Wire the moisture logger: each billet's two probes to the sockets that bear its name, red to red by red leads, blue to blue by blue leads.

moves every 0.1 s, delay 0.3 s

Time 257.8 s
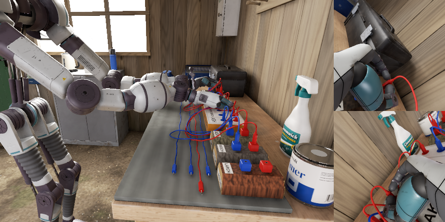C519 R574572485587534536538500408004t524541633i527575635m508554596e419551433 L583568567592520468467500406006t527461633i528424636m509445579e411561569

R491502497 L491503503m500500507
R485498494m501500498 L485500506m500500506
R482493493m500500498 L482496507m500500503e484505518
R483486491t500502500 L484493506
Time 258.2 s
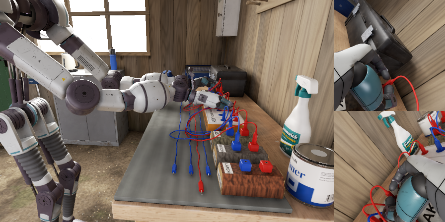C519 R572571485587534536538500408007t524538633i527577635m509554595e418552432 L580568567592520468467500406005t524460633i527423635m509446591e409562570

R486478489500501501500e493504481 L488489504500500501500m500500501
R483476478500503505500e494503477 L486488505501499504500
R479474469499504507500t501502499i500499500e492503473 L483487506501498507500t500499500i500502500
R477476462499505508500m500500499e491503471 L480486506502498508500t500498499i500502499m500500499
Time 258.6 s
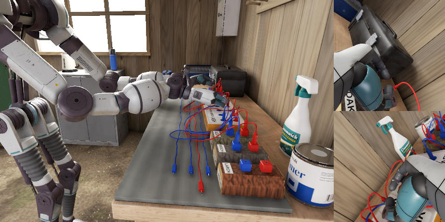C519 R565563480587535535537500407006t524539634i527577635m509555593e414556424 L573563570592521468468500405005t524460633i527423635m509446593e403564577

R477480458499505508500t501503499i500497499m500500496e491502471 L478488506502498509500t500499500i500501500m500499500
R477487456499505508500t500499500i499500500m499500500e489503471 L477492506502498510500t500499500i500501500
R478488454499505508500t500501499i500498499m500500499e489501471 L478492506502498509500t500497499i500503499m500500497
R478490453499505508500t500500501i500501501m500500502e489500471 L479493507502498509500t499500500i500500501m500500501
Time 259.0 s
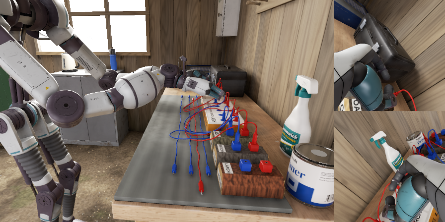C519 R556554465585544529531503405004t525541633i527575635m509555592e410557412 L566558572591531472471499404003t524459633i527425635m509446592e399562587

R479492452498505508500e489499471 L479495507502498510500i500499500m500500501
R479495452498505508500e488499472 L478497507502498510500t500501501
R479495452499505508500e488498472 L478497506502498509500
R479497451499505507500e487497471 L479498507502498509500
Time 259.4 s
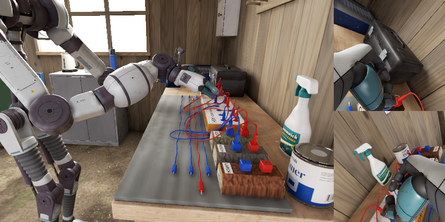C519 R547549444582553522524504403003t525541633i527575635m509554592e405557399 L556554575587544476474498403002t524458633i527425635m509446593e396560594

R479498451499505507500e487496472 L479499506502498510500
R480499451499505508500e486495473 L479500506502498510500
R480501452499504508500e486495473 L479501507502497510500
R480502452499504507500e485495473 L480502507502497509500
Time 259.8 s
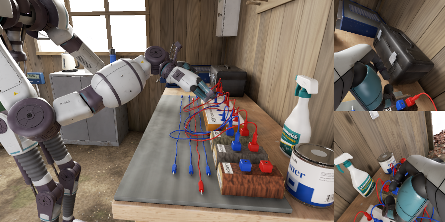C519 R536547420576563515516505401004t525541634i527576636m509555593e399556387 L545553578580557480478497402003t524459633i527424635m509445593e393558599

R480503452499505507500e485495474 L480503507502497509500
R480502452499505507500e486493476 L481502507502498509500
R480505452498505508500e485493476 L481504506502498510500
R480507452498505508500e484493477 L482506506503497510500
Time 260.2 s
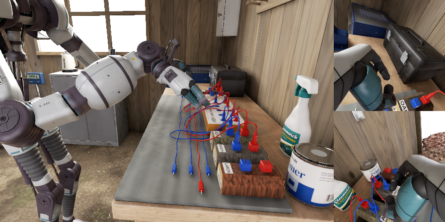C519 R528547402571569510510505401004t525541634i527576636m509555593e393554375 L536554581573566485482497402003t524459633i527424635m509445593e391557603

R481509452499505508500e484493478 L483507506502497510500
R481511452499505508500e484492479 L483508505502497509500
R481513453499505508500e484493480 L483510505502497509500
R482515454499506508500e485493482 L485512505502498510500
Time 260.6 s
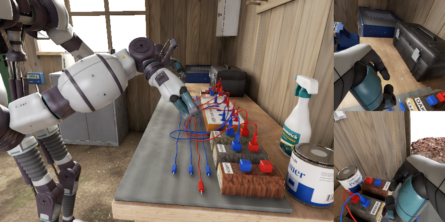C519 R518551378562578503501503400004t525541634i527576636m509555593e386551365 L527557584563577490486498401003t524459633i527424635m509445593e390556605

R483520457499506508500e486494485 L487514504502498510500
R486525463498505507500 L490516503502498507500
R489529471499503506500 L492518502501499505500
R493525484499502503500 L495515501
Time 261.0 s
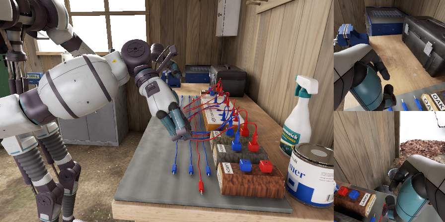C519 R511559358553585498493502400004t525541634i527576636m509555593e379548357 L520562586553585494490499401003t524459633i527424635m509445593e390555606

R497516493 L498509501
R499508499 L500505501
hold
hold
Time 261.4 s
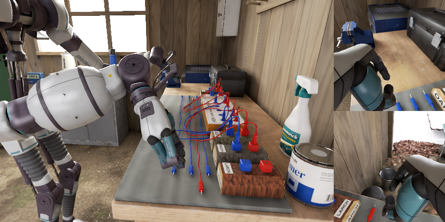C519 R508568352550586495491500400003t525541634i527576636m509555593e375549355 L518567586550586495490500400003t524459633i527424635m509445593e388556606

R500501500
hold
hold
hold
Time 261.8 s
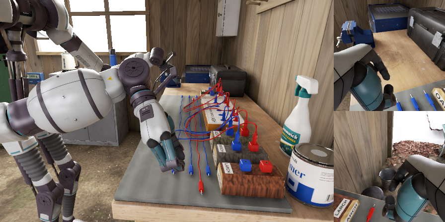C519 R508568352550586495491500400003t525541634i527576636m509555593e374549355 L518568587550586495490499400003t524459633i527424635m509445593e388556606

R500500501
hold
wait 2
R506504501t499501499i500499499 L503504496t500499499
R513508503t500504498i501497498m500500497 L507509492t500497499i500502500m500500498
